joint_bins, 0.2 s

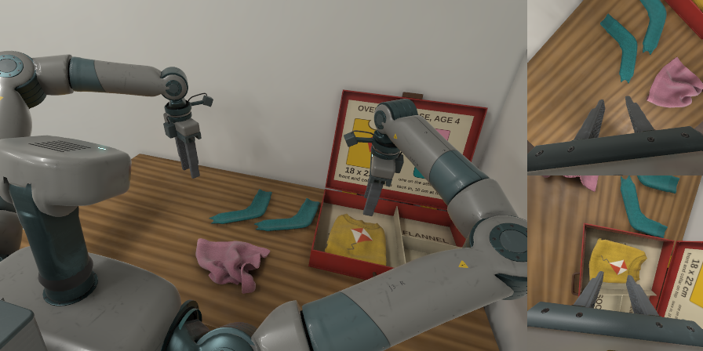R joints 134 60 -110 96 -74 96 -56, 589 -432 185, 21 1 -98, 98 1 21, 54. L joints 135 24 -115 95 127 -77 24, 586 85 181, 11 -8 -99, -60 -80 0, 49. Torso joints 458. Base. Camera -207 -337 651, 85 21 -48, 27 -96 6

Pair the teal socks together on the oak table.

123 109 128 91 136 143 110 113 128 128 128 128 128 128 128 97 128 128 128 128
